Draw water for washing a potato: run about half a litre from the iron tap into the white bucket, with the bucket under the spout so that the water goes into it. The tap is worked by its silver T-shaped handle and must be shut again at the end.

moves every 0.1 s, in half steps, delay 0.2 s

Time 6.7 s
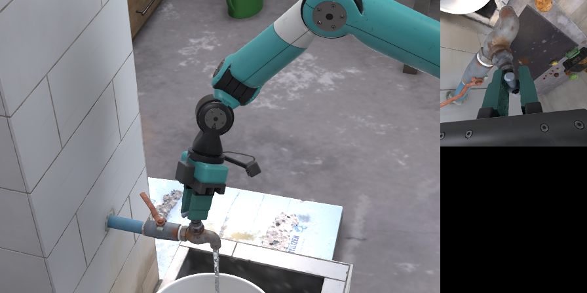C541 R483750491478587456550471418017e544649512

hold
hold
hold
hold
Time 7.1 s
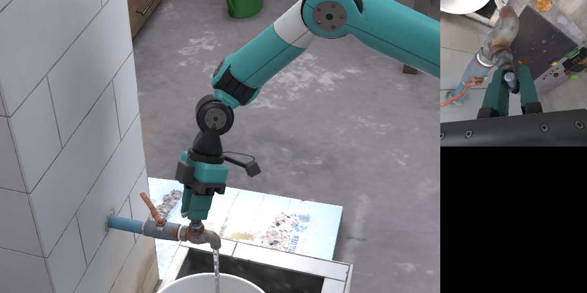C541 R483750491478587456550471418017e544649512

hold
hold
hold
hold
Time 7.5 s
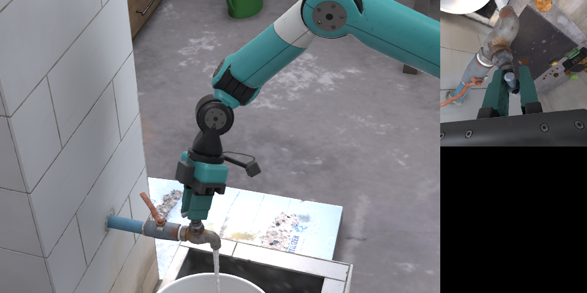C541 R483750491478587456550471418017e544649512

hold
hold
hold
hold
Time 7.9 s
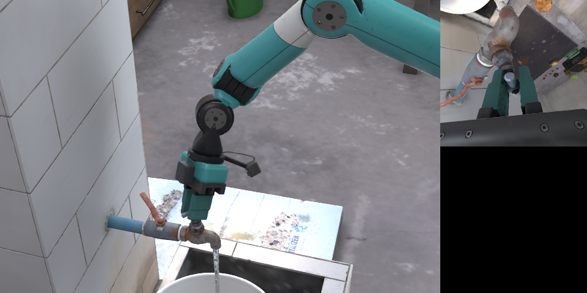C541 R483750491478587456550471418017e544649512

hold
hold
hold
hold
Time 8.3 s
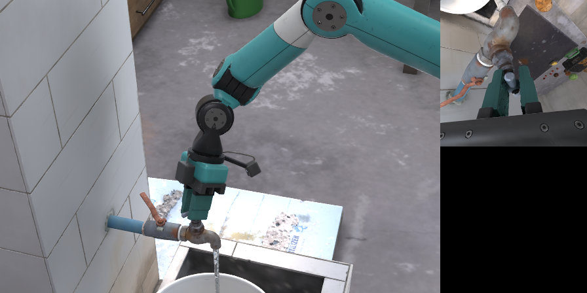C541 R483750491478587456550471418017e544649512

hold
hold
hold
hold
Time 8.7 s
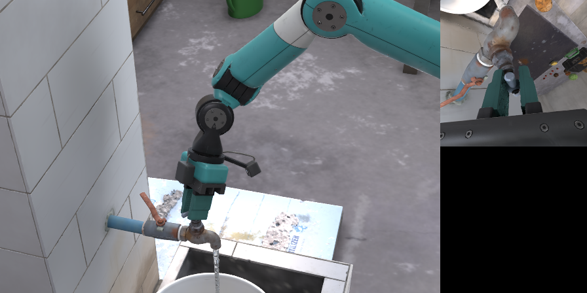C541 R483750491478587456550471418017e544649512

hold
R500500506500500500505
R500500506500504500500
R500500506500516500500
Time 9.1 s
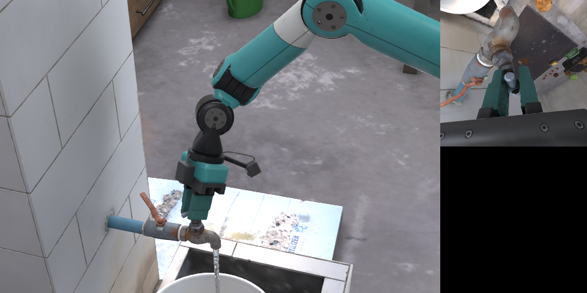C541 R483750491478587456550471418017e544649512

R499500507500532500500
R499500507500542500500
R499500507500544500500
R499500507501544498500
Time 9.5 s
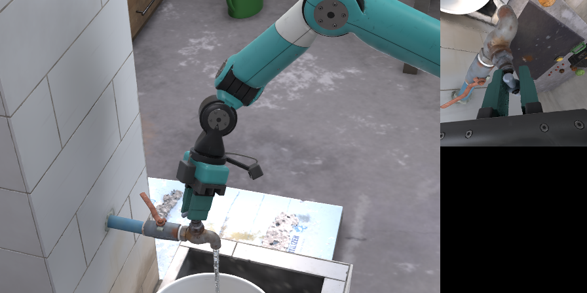C541 R483750492472587459539471412017e545646510

R499500507500544497500
R499500507501546498500
R499500507500544500500
R500500506500544500500
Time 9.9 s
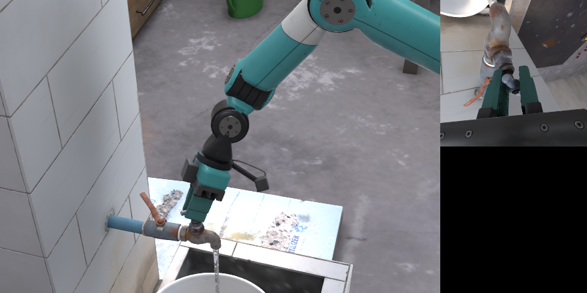C541 R483750492461587469511471405017e546642506

R500500506500544500500
R500500506501544498500
R500500506501544498500
R500500506500544500500
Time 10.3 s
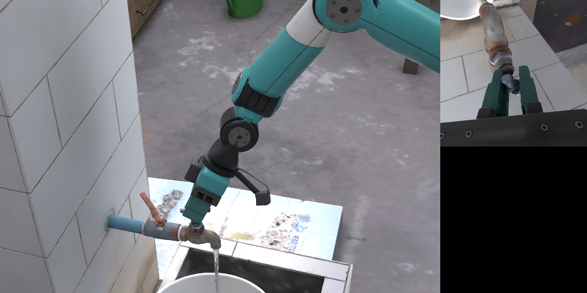C541 R483750492453586482483471406017e547640501

R500500506500544500500
R500500506500544500500
R500500506501544498500
R500500506501544498500
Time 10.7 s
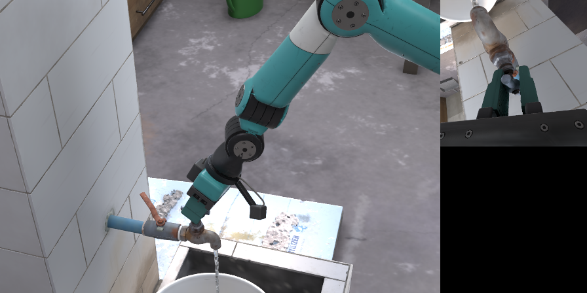C541 R483750493450587496456471415017e547639494

R499500504500542500500
R500500503500544500500
R500500503500544500500
R500500503500542500500
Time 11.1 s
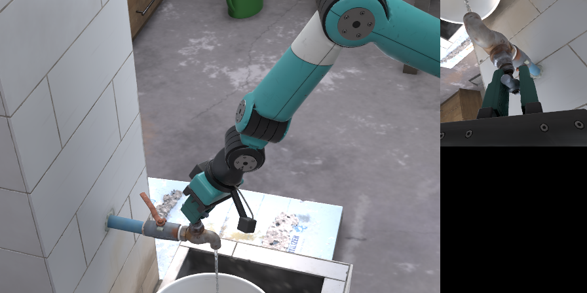C541 R483750493451587511433471432017e547639487

R500500503500542500500
R500500503500542500500
R500500503500540500500
R500500503500526500500
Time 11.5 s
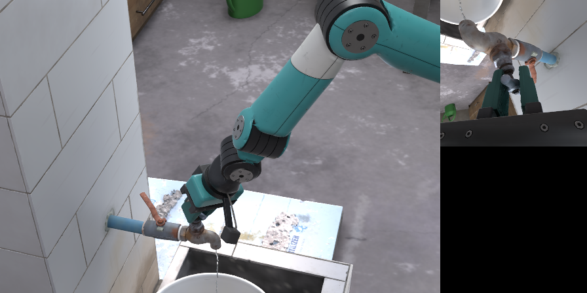C541 R483750494457587525416471455017e546641481

hold
hold
hold
hold
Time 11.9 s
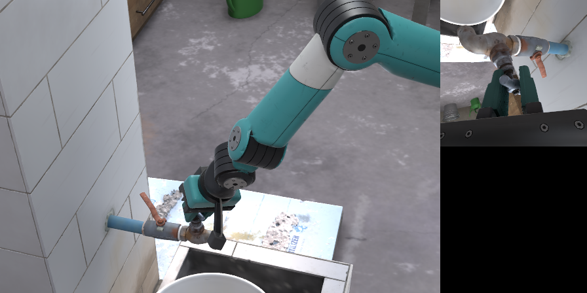C541 R483750494460587531411471466017e546642479

R499500502499500502522
R500500500499496502500
R500500500
R501498498498498499505
